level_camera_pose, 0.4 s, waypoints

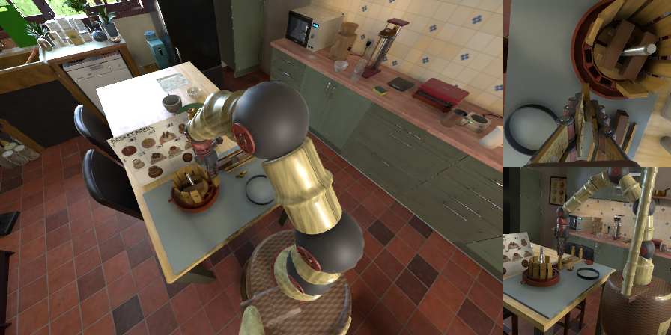R -183 705 452, 1 100 2, -78 0 63, 9. Base. Camera 911, 0 82 57, 100 0 0
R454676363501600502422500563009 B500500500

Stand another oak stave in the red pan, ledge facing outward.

R440678350501600501420500559000
